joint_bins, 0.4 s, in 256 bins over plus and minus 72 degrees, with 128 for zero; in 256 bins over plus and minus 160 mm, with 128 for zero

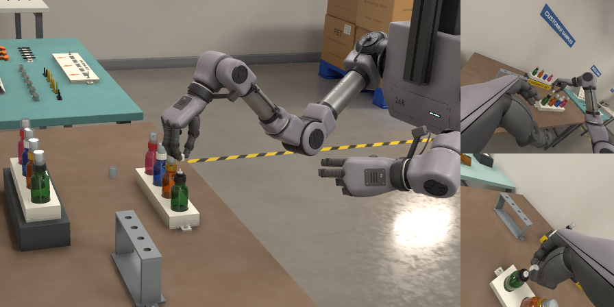R joints 53 -12 82 -5 -97 -6, 677 -169 177, 2 0 -100, 98 18 2, 8, tips 15 34 124, 21 58 125, 5 56 125, -12 43 56, -28 40 51. L joints 25 42 115 100 -71 44, 501 202 251, -26 -90 -34, -96 28 0, 63, tips 15 -8 125, 24 -86 125, 5 -86 126, -11 -40 66, -27 -38 59. Torso joints 388. Base. Camera 1465 1259 787, -51 -79 -35, -85 53 5

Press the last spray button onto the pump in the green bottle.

127 128 129 128 128 128 0 128 128 128 128 128 128 128 127 127 128 128 128 128 128 128 128 128 128 128 128 128 167 128 128 128 128 128 128 128 128 128 128 128 128 128 128 128 128 128 128 128
